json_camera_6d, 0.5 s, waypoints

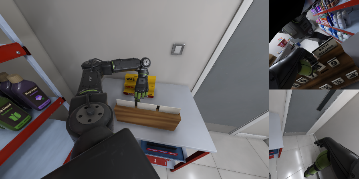R 447 103 3, 0 75 66, 84 -36 41, 96, tips 15 -12 123, 21 106 124, 4 106 125, -13 107 122, -28 104 102. L 21 61 561, -4 87 49, 16 -48 86, 0, tips 15 -38 124, 23 -54 125, 7 -53 125, -9 -40 62, -21 -40 55. Base. Head 57 41. Camera 580, 0 -75 -66
{"right": {"position": [0.447, 0.103, 0.003], "rotation": [-0.547, -0.552, 0.629, 0.837, -0.360, 0.412], "gripper": 0.096, "thumb": [0.015, -0.012, 0.123], "index": [0.021, 0.106, 0.124], "middle": [0.004, 0.106, 0.125], "ring": [-0.013, 0.107, 0.122], "little": [-0.028, 0.104, 0.102]}, "left": {"position": [0.021, 0.061, 0.561], "rotation": [-0.986, -0.111, 0.125, 0.164, -0.483, 0.860], "gripper": 0.000, "thumb": [0.015, -0.038, 0.124], "index": [0.023, -0.054, 0.125], "middle": [0.007, -0.053, 0.125], "ring": [-0.009, -0.040, 0.062], "little": [-0.021, -0.040, 0.055]}, "base": [0.000, 0.000, 0.000], "head": [0.991, 0.719]}

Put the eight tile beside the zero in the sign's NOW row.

{"right": {"position": [0.447, 0.103, 0.003], "rotation": [-0.547, -0.553, 0.629, 0.837, -0.361, 0.411], "gripper": 0.096, "thumb": [0.015, -0.012, 0.123], "index": [0.021, 0.106, 0.124], "middle": [0.004, 0.106, 0.125], "ring": [-0.013, 0.107, 0.122], "little": [-0.028, 0.104, 0.102]}, "left": {"position": [0.038, 0.038, 0.578], "rotation": [-0.904, 0.279, -0.323, -0.419, -0.441, 0.793], "gripper": 0.001, "thumb": [0.016, -0.047, 0.122], "index": [0.023, -0.050, 0.123], "middle": [0.006, -0.049, 0.123], "ring": [-0.009, -0.041, 0.057], "little": [-0.021, -0.040, 0.052]}, "base": [0.000, 0.000, 0.000], "head": [0.989, 0.719]}
